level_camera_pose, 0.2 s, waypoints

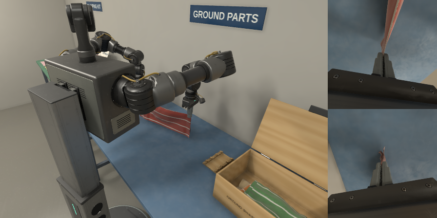R 147 627 1019, 0 100 0, -62 0 -79, 2. L -177 626 1272, 0 100 0, -62 0 -79, 2. Base. Camera 803, -1 49 87, 100 1 0
R537657505500600500438500421002 L456657568500600500438500421002 B500500500

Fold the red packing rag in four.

R537657505499600500438499421000 L456657568500600500438500421000
